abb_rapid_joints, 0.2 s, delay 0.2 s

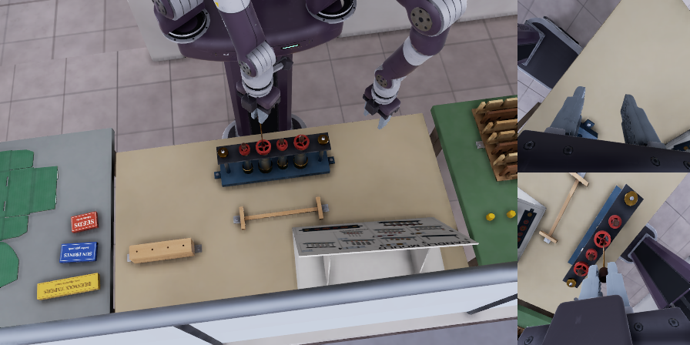R joints -34 3 39 112 -4 26 82, 307 -30 1135, 2 -2 -100, -70 -71 1, 13. L joints 34 45 41 111 0 -17 -94, 248 315 930, 0 0 -100, 86 51 0, 50. Torso joints 910. Base. Camera 921 -52 2162, -41 0 -91, 12 99 -5
T_ROB_R: MoveAbsJ [-33.9,3.1,38.9,111.6,-3.7,26.4,82.0], vmax, fine, tool0;
T_ROB_R: g_MoveTo 12.5;
T_ROB_L: MoveAbsJ [33.8,44.7,41.2,111.4,0.3,-17.2,-93.7], vmax, fine, tool0;
T_ROB_L: g_MoveTo 49.8;
Set_torso [909.5];
Set_base [0.0,0.0,0.0];

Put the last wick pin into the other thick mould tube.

T_ROB_R: MoveAbsJ [-33.9,9.3,43.5,108.8,-5.2,18.4,83.6], vmax, fine, tool0;
T_ROB_R: g_MoveTo 0.0;
Set_base [0.1,-0.2,0.0];
